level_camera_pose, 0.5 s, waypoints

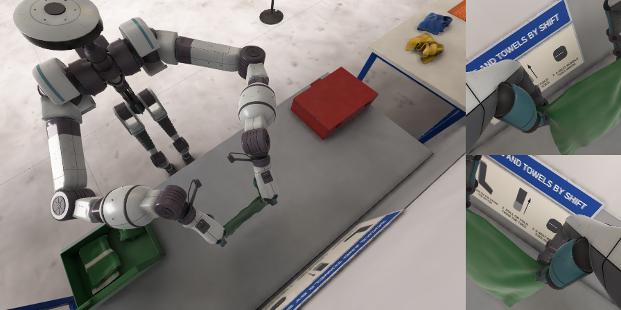R -110 876 91, 16 99 -3, 71 -13 -69, 0, tips 21 45 154, 31 65 156, 6 64 155. L 60 872 216, -1 99 -16, -43 14 89, 0, tips 19 -48 154, 30 -62 155, 6 -61 154. Base. Camera 1988, -6 90 42, 100 7 0
R473719273516599497571487431000t500500500i500500500m500500500 L515718304499599484457514589000t500500500i500500500m500500500 B500500500

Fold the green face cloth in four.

Rt504535485i497476489m500490494 Lt506466486i499523490m501509496
